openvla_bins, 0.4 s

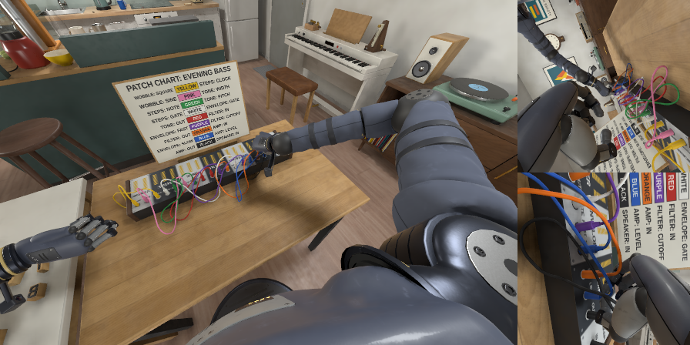R 28 -93 750, 24 10 96, -89 -37 26, 0, tips 15 37 105, 18 55 109, 6 45 62, -10 43 56, -22 42 51. L -396 120 449, 11 -48 87, -99 -9 8, 10, tips 18 -29 107, 17 -65 108, 7 -43 74, -10 -40 66, -21 -39 59. Base. Camera 604, 0 -63 -78

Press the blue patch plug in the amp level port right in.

126 121 121 128 128 128 1 126 111 136 125 147 136 128 127 133 128 127 132 128 127 131 128 128 128 128 128 128 26 128 128 128 128 128 128 128 128 128 128 128 128 128 128 128 128 128 128
